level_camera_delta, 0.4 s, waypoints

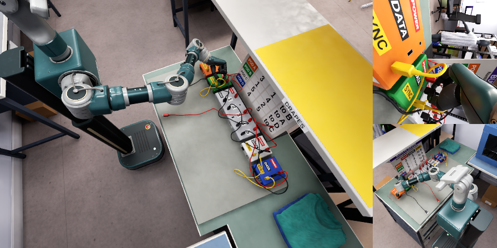R 155 818 602, 28 62 -73, 92 4 38, 5, tips 16 33 124, 15 60 126, 6 45 64, -10 42 57, -22 42 52. Base. Camera 1723, -5 92 38, 100 5 0

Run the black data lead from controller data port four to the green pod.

R500505499500500500495t501508498i501492497m500500500r500501499l501500500 B500500500
